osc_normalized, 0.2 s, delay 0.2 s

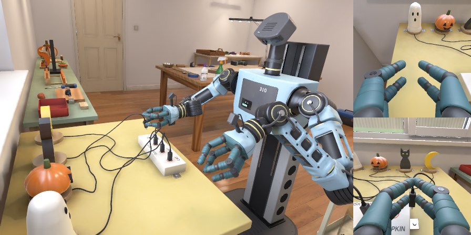R 567 -124 850, 99 -1 -12, -1 -100 4, 0, tips 19 -1 130, 19 7 133, -19 11 130, -19 -11 130. L 555 293 874, 83 0 -56, 0 -100 0, 22, tips 18 19 131, 19 -19 131, -19 -19 131, -19 19 131. Base. Camera 871 679 1187, -45 -82 -35, -89 46 7

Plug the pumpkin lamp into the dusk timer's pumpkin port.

[-0.015, 0.074, -0.022, -0.008, -0.075, 0.014, 1.00, 0.000, 0.000, 0.000, 0.000, 0.000, 0.000, 0.000, 0.000, 0.000, 0.000, 0.000, 0.000, 0.000, 0.000, 0.000, 0.000, 0.000, 0.000, 0.61, 0.000, 0.000, 0.000, 0.000, 0.000, 0.000, 0.000, 0.000, 0.000, 0.000, 0.000, 0.000, 0.000, 0.000, 0.000]
